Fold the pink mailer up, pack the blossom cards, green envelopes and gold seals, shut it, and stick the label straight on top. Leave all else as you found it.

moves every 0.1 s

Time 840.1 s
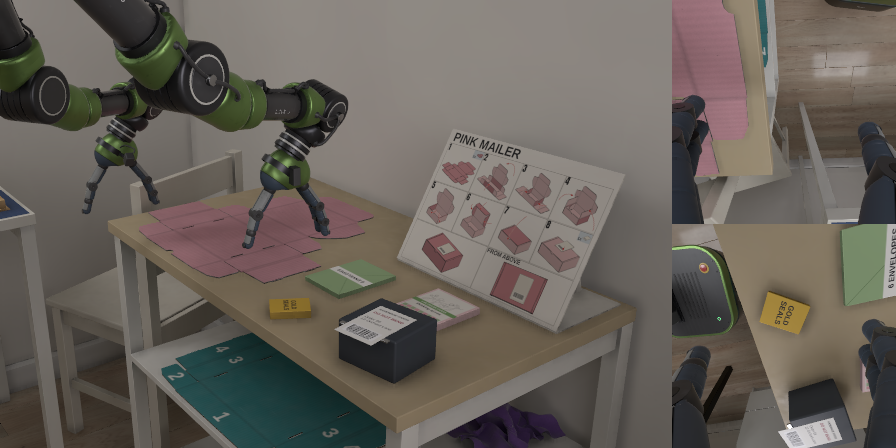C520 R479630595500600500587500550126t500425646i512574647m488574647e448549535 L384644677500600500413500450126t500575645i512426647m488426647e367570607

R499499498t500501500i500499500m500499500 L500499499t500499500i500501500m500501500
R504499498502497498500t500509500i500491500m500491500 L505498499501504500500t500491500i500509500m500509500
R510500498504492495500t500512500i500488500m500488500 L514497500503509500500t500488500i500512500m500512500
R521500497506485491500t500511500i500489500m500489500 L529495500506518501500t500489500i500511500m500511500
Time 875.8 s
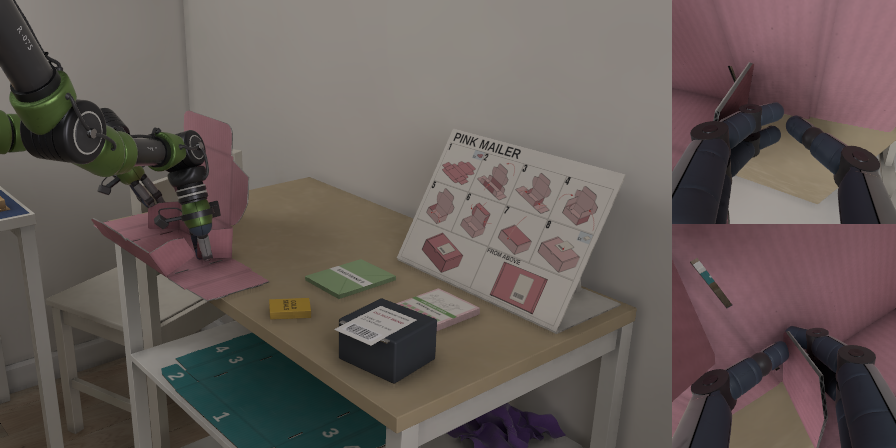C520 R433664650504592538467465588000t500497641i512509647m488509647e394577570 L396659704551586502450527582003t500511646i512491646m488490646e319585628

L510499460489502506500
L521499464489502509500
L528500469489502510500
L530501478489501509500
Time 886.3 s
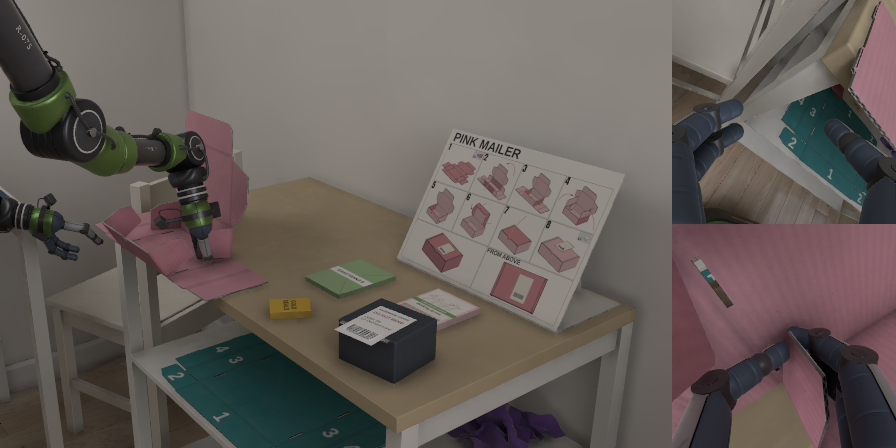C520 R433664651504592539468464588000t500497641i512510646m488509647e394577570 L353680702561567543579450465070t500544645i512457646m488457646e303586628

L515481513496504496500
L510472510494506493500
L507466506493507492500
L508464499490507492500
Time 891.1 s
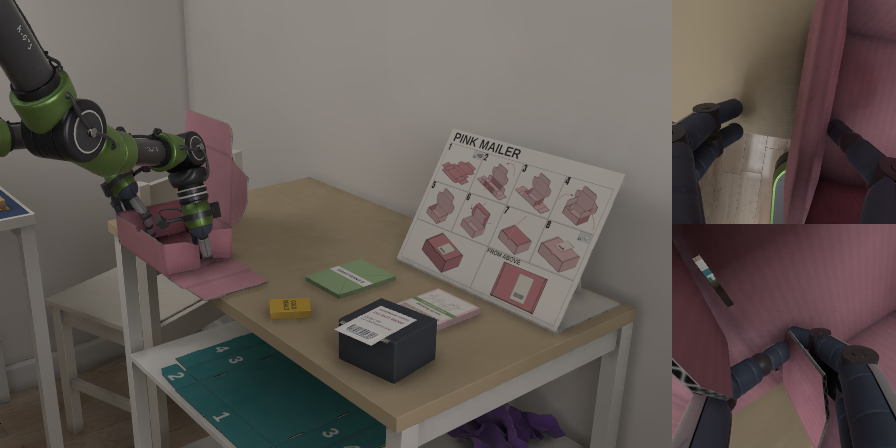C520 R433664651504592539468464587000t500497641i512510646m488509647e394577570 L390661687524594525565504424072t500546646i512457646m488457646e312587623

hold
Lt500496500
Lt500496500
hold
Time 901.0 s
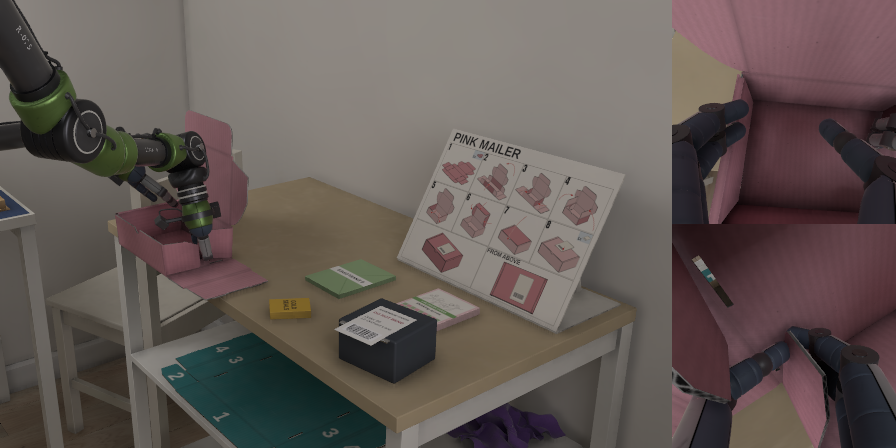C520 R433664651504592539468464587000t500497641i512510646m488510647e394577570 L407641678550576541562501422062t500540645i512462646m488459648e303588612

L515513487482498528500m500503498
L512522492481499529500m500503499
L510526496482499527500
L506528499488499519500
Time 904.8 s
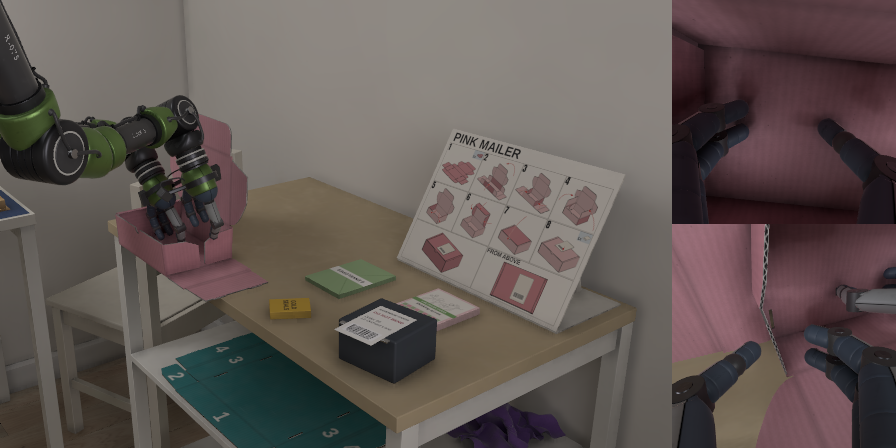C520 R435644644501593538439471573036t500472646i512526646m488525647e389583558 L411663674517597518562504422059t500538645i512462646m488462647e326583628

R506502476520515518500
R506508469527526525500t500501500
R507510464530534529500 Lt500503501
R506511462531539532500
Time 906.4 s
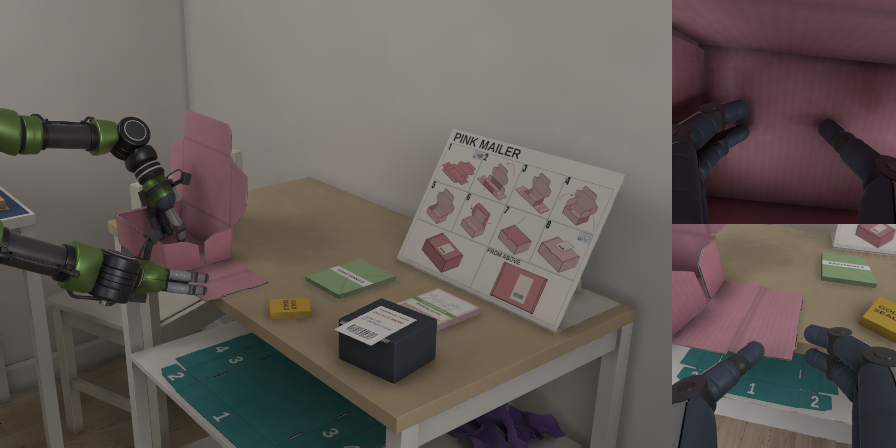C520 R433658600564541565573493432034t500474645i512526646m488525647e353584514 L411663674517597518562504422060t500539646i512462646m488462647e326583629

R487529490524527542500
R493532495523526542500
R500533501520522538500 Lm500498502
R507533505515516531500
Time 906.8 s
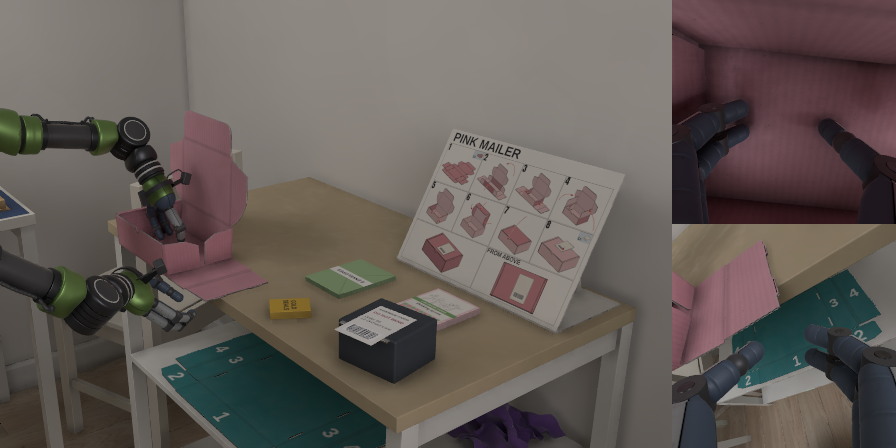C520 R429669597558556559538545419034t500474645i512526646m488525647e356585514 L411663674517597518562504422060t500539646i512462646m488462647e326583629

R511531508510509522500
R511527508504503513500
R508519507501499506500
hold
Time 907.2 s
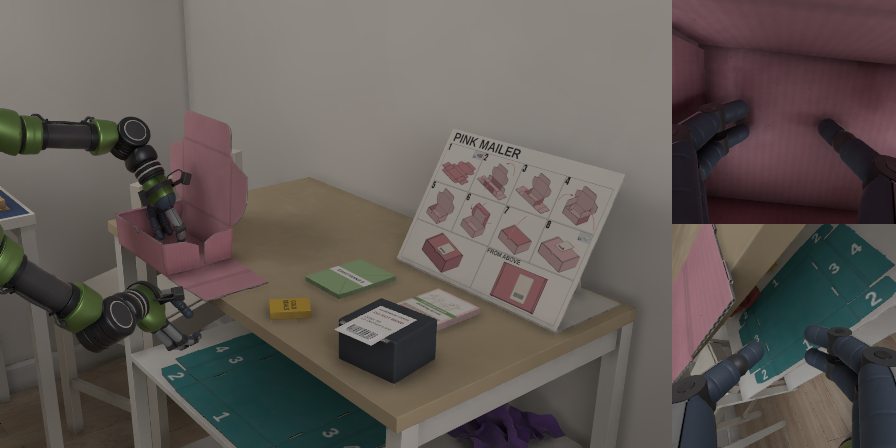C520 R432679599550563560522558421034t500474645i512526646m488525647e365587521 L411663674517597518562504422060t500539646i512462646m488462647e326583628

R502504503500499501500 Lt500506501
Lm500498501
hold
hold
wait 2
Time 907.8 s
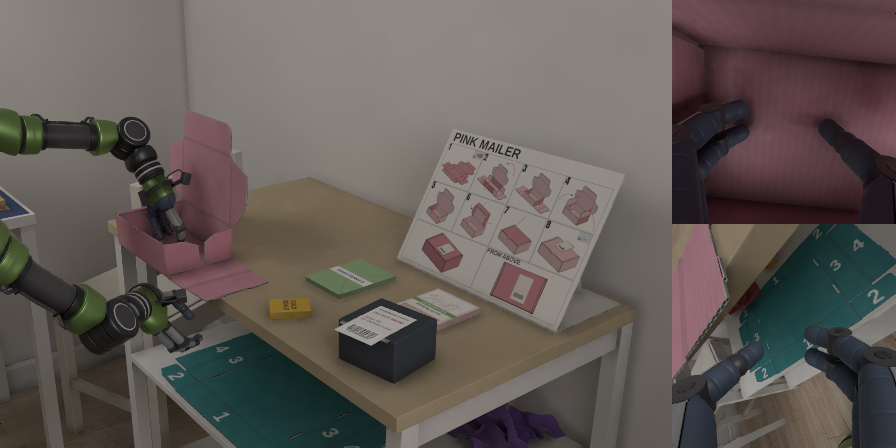C520 R432680599549563561522558422034t500474645i512526646m488525647e366587522 L411663674517597518562504422060t500539645i512462646m488462646e326583629

R503502502
hold
R503502502
R502502502
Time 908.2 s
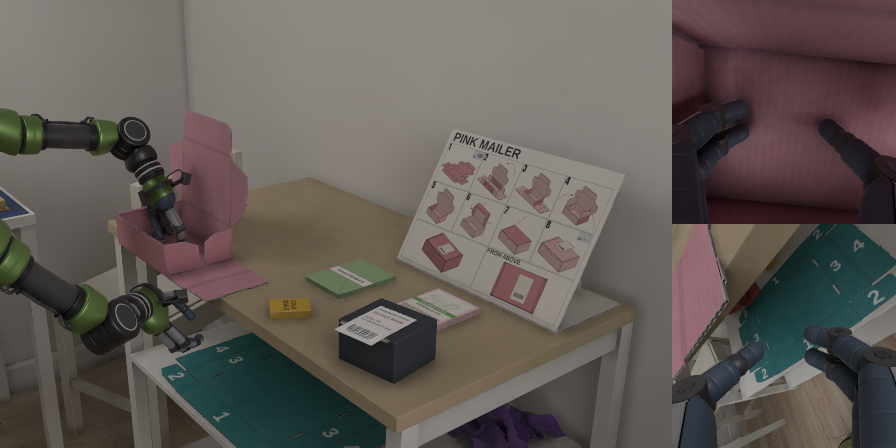C520 R433680599549563561522558422034t500474645i512526646m488525647e366587522 L411663674517597518562504422060t500539645i512462646m488462646e326583629

Lm500497502
hold
hold
R507500506
R513498512
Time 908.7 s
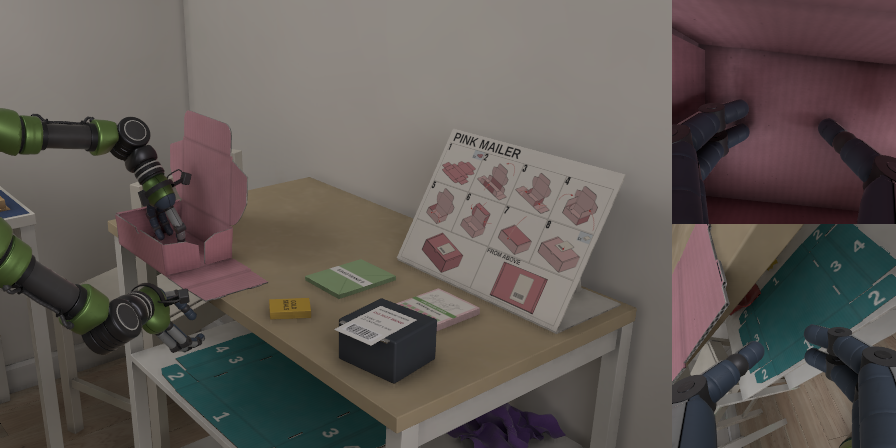C520 R434680600549563561522558422034t500474645i512526646m488525647e367587522 L411663674517597518562504422060t500539645i512462646m488462646e326583629

R517491515501497501500
R517483513502494502500 Lt500507502
R515473508504490503500
R511467503506487504500
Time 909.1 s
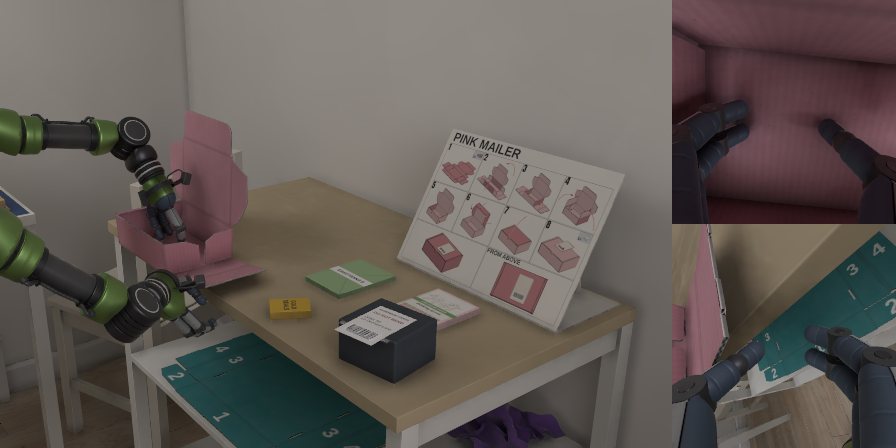C520 R439673604542561567527562426034t500474645i512526646m488525647e368588524 L411663674517597518562504422060t500539646i512462646m488462647e326583629

R507465505506485505500 Lt500507501
R503465511505483506500 Lm500496502
R500465516504483506500
R499465518504482505500t500499500
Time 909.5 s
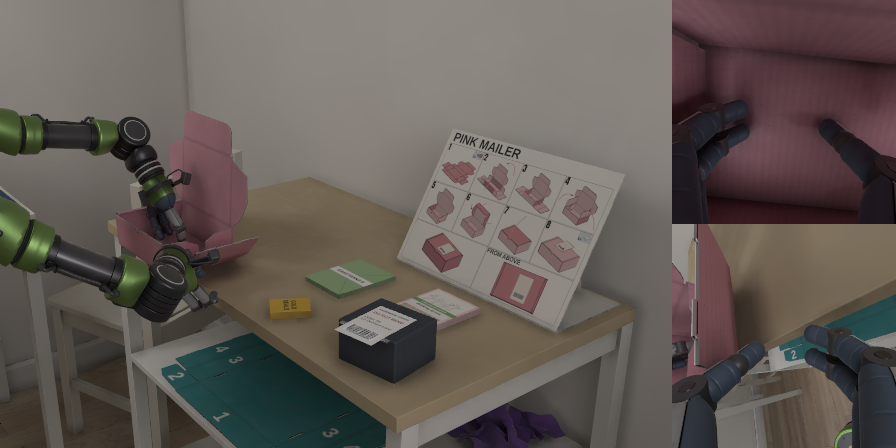C520 R438660607524559577537568437033t500475645i512526646m488525647e368588526 L411663674517597518562504422060t500539646i512462646m488462647e326583629

R499469522504483504500
R498473527504484503500t500498501 Lm500496501
R498476532503486502500
R497479534503486501500
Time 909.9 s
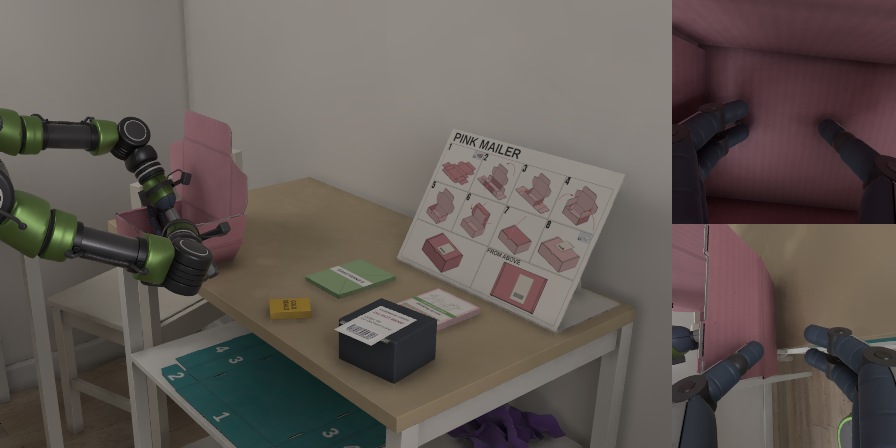C520 R437649617506556583546572448035t500473646i512526646m488525647e374588528 L411663674517597518562504422060t500539645i512462646m488462646e326583629

R497481535503487499500
R497483535502488499500
R497487535501490498500
R498491534500493497500t500499500 Lm500496502
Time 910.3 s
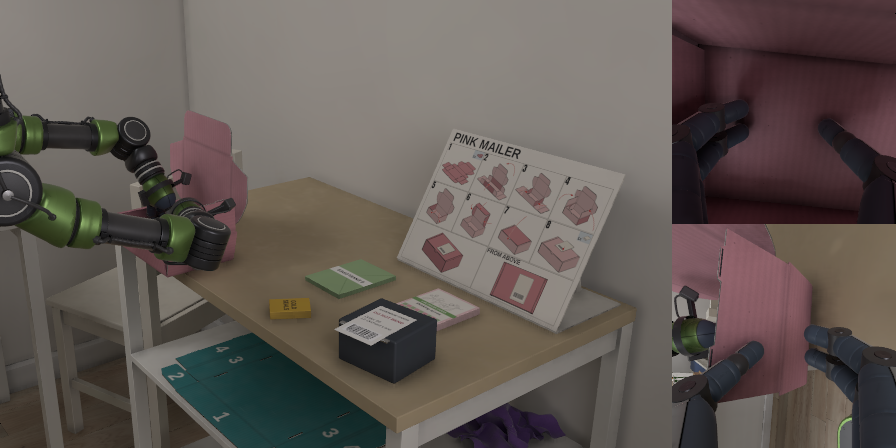C520 R435643629495554584555572457035t500474646i512526646m488525647e382588532 L411663674517597518562503422060t500539645i512462646m488462646e326583629

R499495534499495496500
R499497533499496496500 Lt500508501
R501500530498497495500t500499499
R503504526497499494500
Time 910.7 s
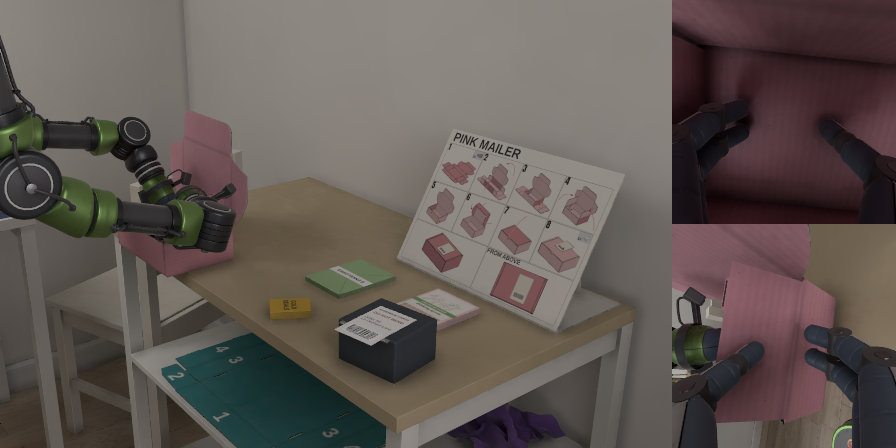C520 R434642639495555583561568459034t500474645i512526646m488525647e387587537 L411663674517597518562504422060t500539645i512462646m488462646e326583629

R504508522496500493500 Lm500495502
R504509521495501492500
R504512520493503490500t500498501
R504515518489506488500
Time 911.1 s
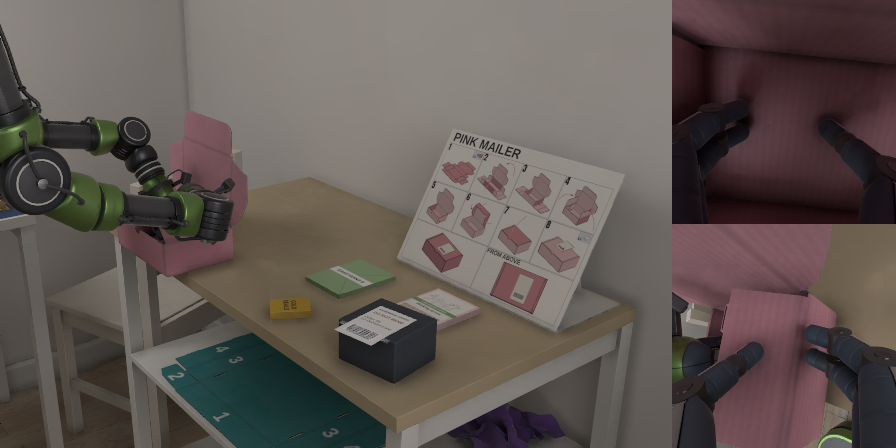C520 R435645646503561579567558453035t500473645i512526646m488525647e388587540 L411663674517597518562504422060t500539645i512462646m488462646e326583629

R504516516487510485500 Lt500508502
R504516513485512483500t500500501
R504516510484514482500
R504515508483515482500t500502501
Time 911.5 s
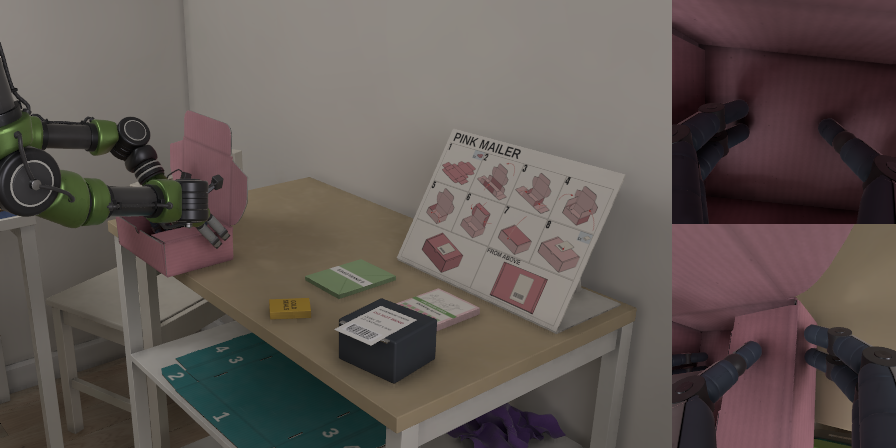C520 R437650650528571565568533435037t500472646i512526646m488525647e385587539 L411663674517597518562503422060t500539646i512462646m488462646e326583629

R504516505484516481500t500502500
R504519503484516481500t500503500 Lm500494502
R502520502487512484500
R501522502490507489500
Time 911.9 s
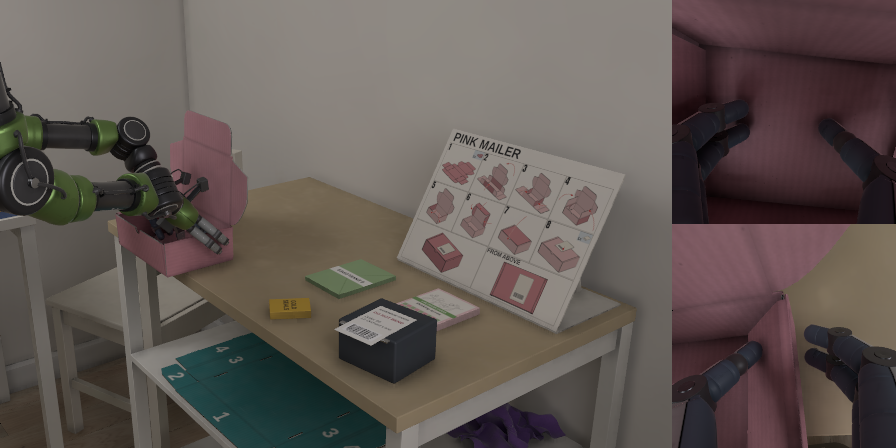C520 R437656650553572545560506420035t500473646i512526646m488525647e382587539 L411663674517597518562503422060t500539646i512462646m488463647e326583629

R499522501492504494500t500502499
R499520500494502496500t500503499
R500514500496501498500 Lm500493502
hold
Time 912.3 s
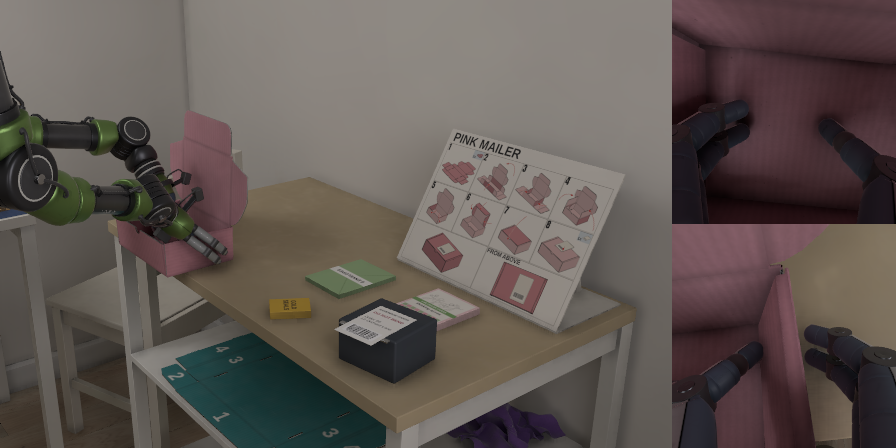C520 R437661650558571540558498419034t500474645i512526646m488525647e382587542 L411663674517597518562503422060t500539646i512462646m488463647e326583629

hold
hold
R501502501t500501500i500495500m500494500 Lt500508501
R501502502t500500501 Lm500493502
Rt500499500i500495500m500494500
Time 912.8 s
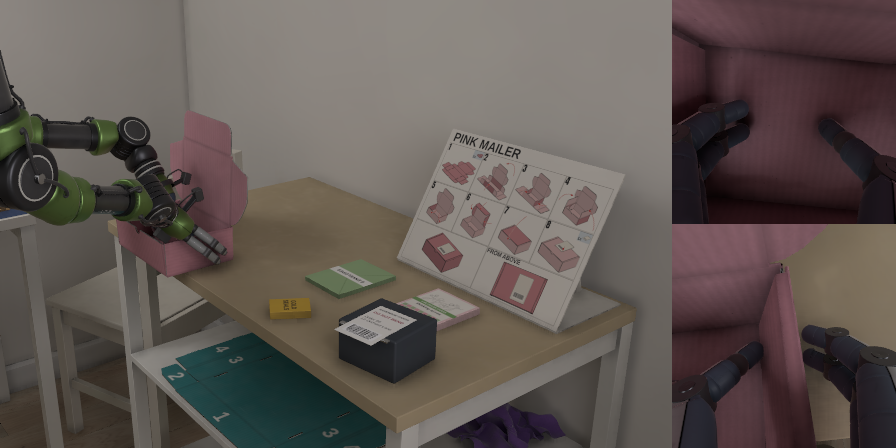C520 R437661650558571539558498419031t500474646i512522646m488522647e382587542 L411663674517597518562504422060t500539646i512462646m488463647e326583629

R502502501t500500499i500495500m500494500 Lm500492502
Rt500501499i500495500m500494499
R503501500t500501500i500495500m500494500
Rt500500501i500495500m500499500
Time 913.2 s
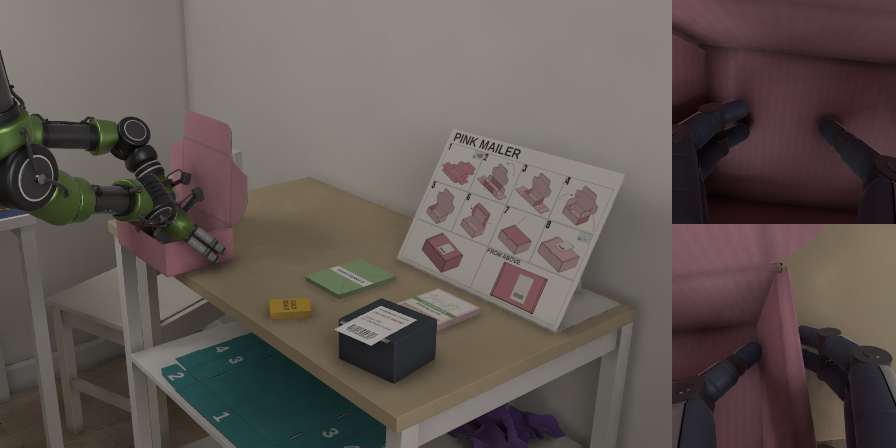C520 R437661650558572539558498419027t500472645i512517647m488517647e382587542 L411663674517597518562504422060t500539646i512462646m488462647e326583629

R502501500i500495500
R502501500t500501500i500495500
R503501500t500512497i500493498m500491497
Rt500522492i500487494m500483494
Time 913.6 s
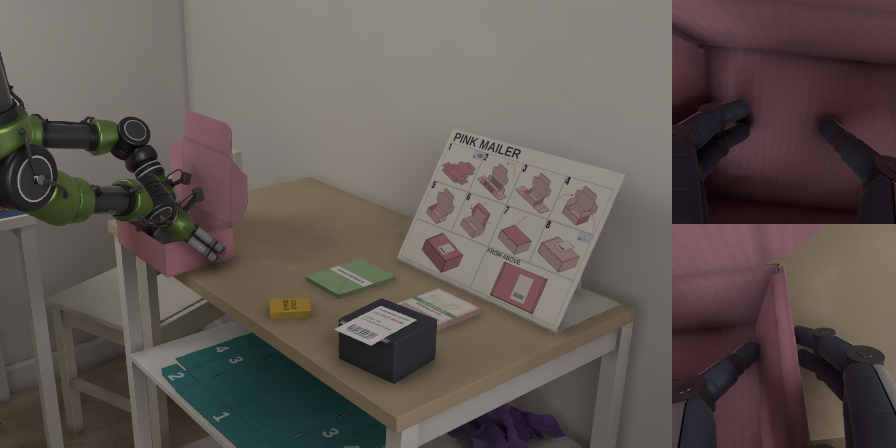C520 R437661649558572539558498419025t500472646i512514647m488515647e382587541 L411663674517597518562504422060t500539646i512462646m488462647e326583629

R503501500t500529487i500481490m500478490 Lm500491501
Rt500526488
Rt500526489i500481491m500480491
Rt500522491i500482492m500481492 Lt500508501
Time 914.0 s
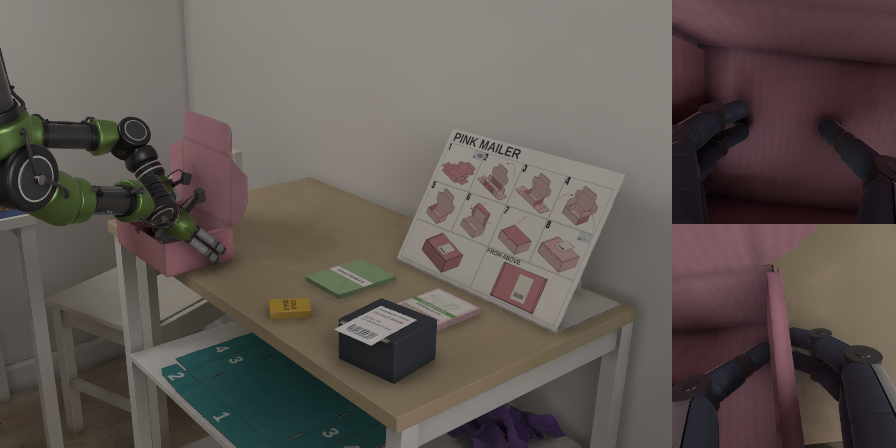C520 R438662649558572539558498418007t500485642i512509644m488509644e382587542 L412663674517597518562503422060t500538645i512462646m488462646e326583628

R499499502500500500500t500516494i500482492m500481492 Lm500492502
Ri500482492m500480491 Lt500509501
Ri500482491
hold
Lt500510501
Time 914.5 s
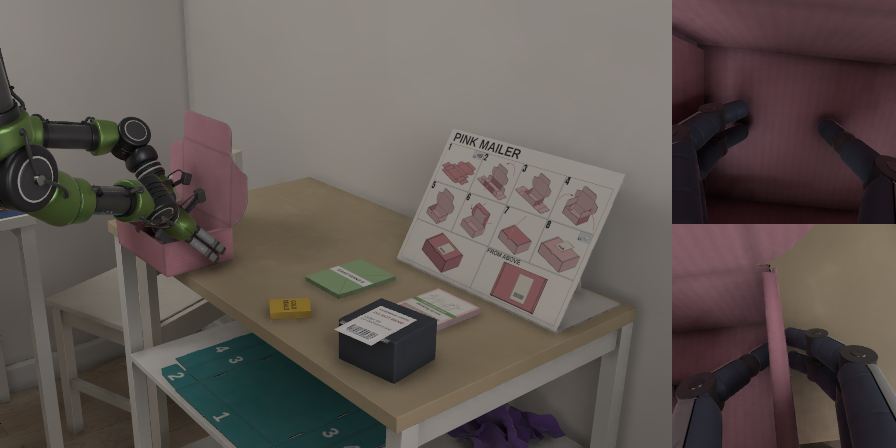C520 R438662648558572539558497418003t500487642i512507645m488508645e382587541 L412663674517597518562504422060t500538645i512462646m488462646e326583628

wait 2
L497506500t500513501i500497501m500489502
L497494499t500514501m500488502
L496477498t500514500
R500499501 L497460497t500505500m500495499
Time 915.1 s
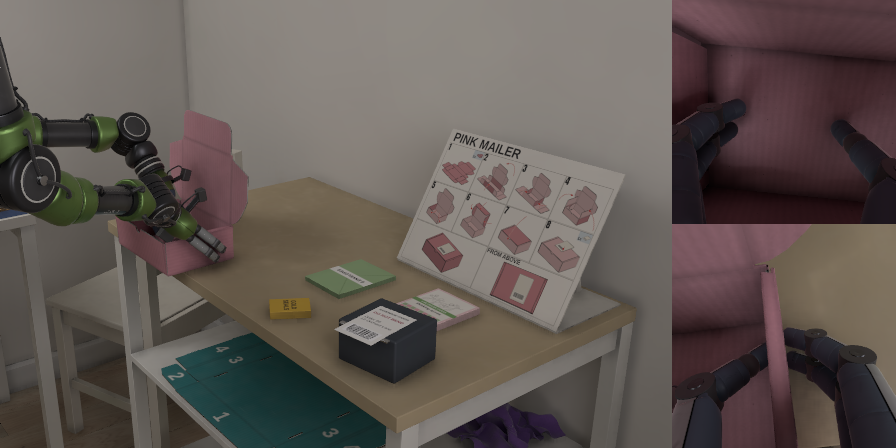C520 R438662650558572539558497418003t500486642i512506645m488507645e382587541 L411659674516597518563505422079t500551646i512459647m488451648e324584627

R507499497 L494449496t500486499i500506499m500509498
R516499493 L492448496t500498500i500500499m500498499
R529500491t500513495i500485492m500483491 L486452500t500496500m500503500
R537500490t500508498i500489495m500487494 L480458506t500496500i500499500m500503500
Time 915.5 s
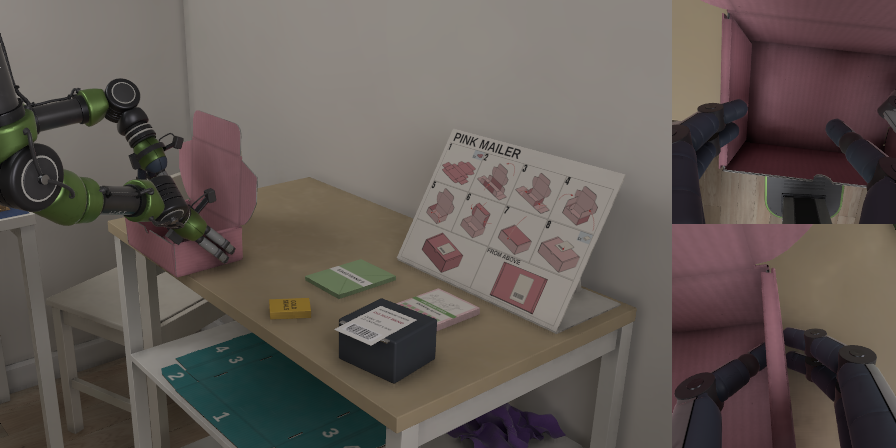C520 R445662647558572539558498418004t500485642i512506645m488506645e383587542 L407641673516597519562505422072t500546646i512460646m488453647e319586624

R543500490 L470467512t500485498i500508499m500512499
R543500488 L462475516t500498499i500499500m500504499
R543500488500501500500t500511496i500487494m500487494 L457481518t500502500m500501500
R542500488 L457484518m500498500
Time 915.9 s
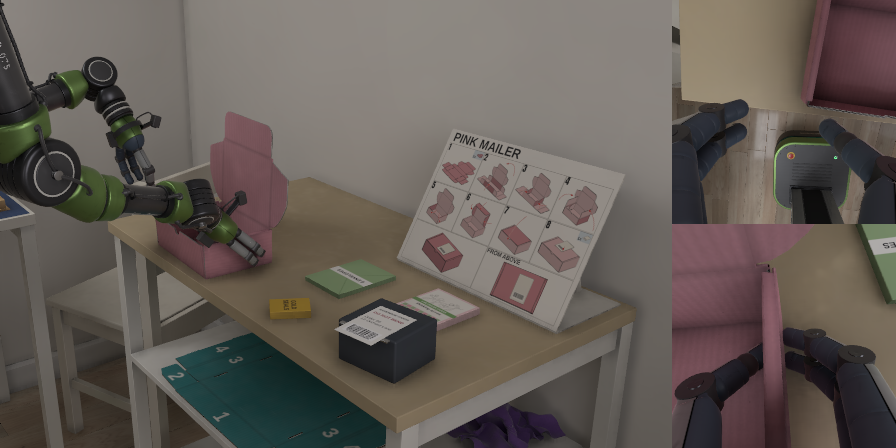C520 R461662644558572539558498418004t500484643i512506645m488505645e389586545 L394632679516597519562505422063t500540645i512461646m488460647e314587622

R537500490 L463487516
R529500492 L471490513
R517500495 L483494507
L492497503
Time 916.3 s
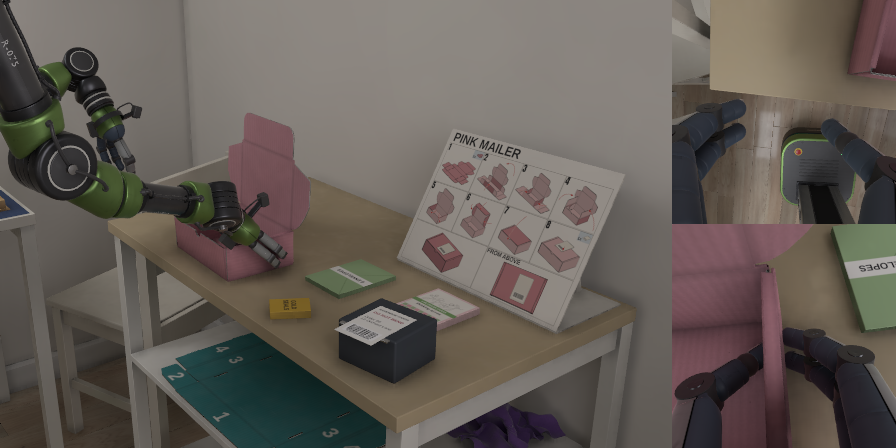C520 R471662642558572539557498418004t500484643i512506645m488505645e395584548 L385628683516597519562505422065t500542645i512460646m488459647e310587620

hold
hold
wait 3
R499499498 L499500499
R498499497 L498499498
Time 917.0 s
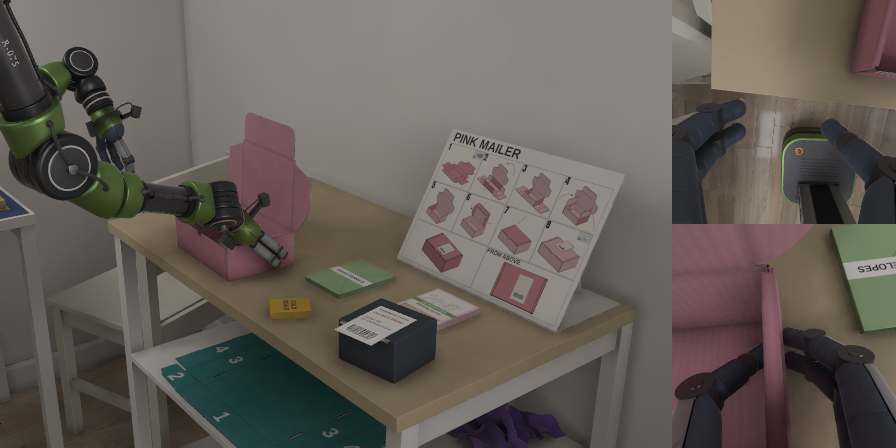C520 R471662641558572538557498418004t500484643i512506645m488505645e395584549 L384628683516597519562505422065t500542645i512460646m488459647e310587621

R497499497
hold
hold
hold
Rt500511497 L499499499501501500500t500499500i500501500m500501500
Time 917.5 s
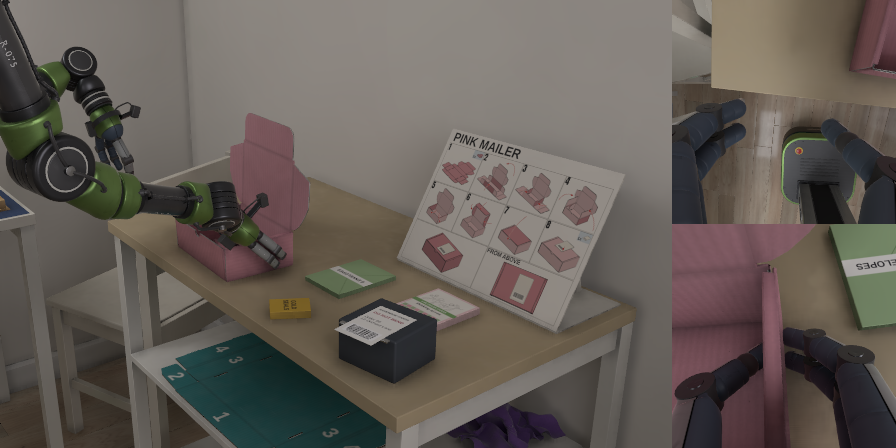C520 R470662641558572538557498418004t500484643i512506645m488505645e394585548 L384628683516597519562505422065t500542645i512460646m488459647e310587620

Rt500505498i500494497m500494497 L499498499506505498500t500491500i500509500m500509500
R500498499t500500499i500501500m500501500 L498496499511510496500t500488500i500512500m500512500
R499495498t500498500i500502500m500502500 L498495499517516494500t500488500i500512500m500512500
R498490497t500497500i500503500m500503500 L497494499521520494500t500488500i500512500m500512500
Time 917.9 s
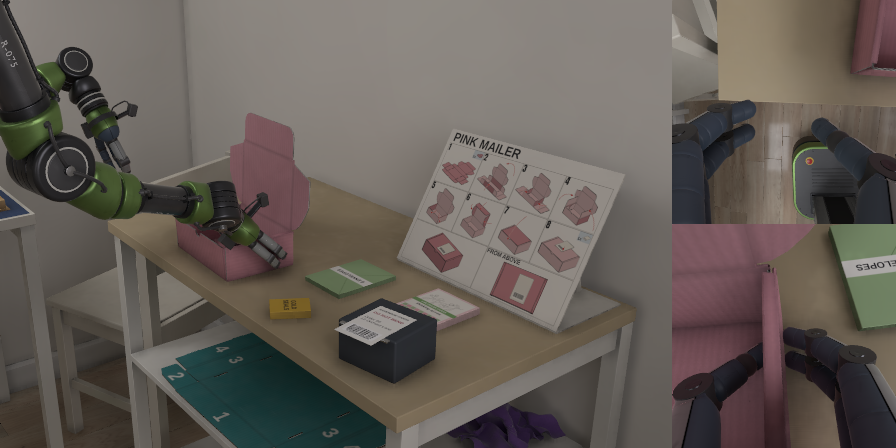C520 R470661641558572538557498418007t500483643i512507645m488507645e394585547 L384627683522593528554512417045t500531646i512470646m488469647e307588617

R495484496500501500500t500497500i500503500m500503500 L497494499523522494500t500497500i500502500m500502500
R492479494500502500500t500490501i500514501m500514501 L497494499523522495500t500488497i500508498m500509498
R488473492500504500500t500481502i500523501m500523501 L497494500522523495500t500496500i500504500m500505500
R486469493500504499500t500479502i500525501m500525501 L497494500522523496500t500490497i500507498m500508498
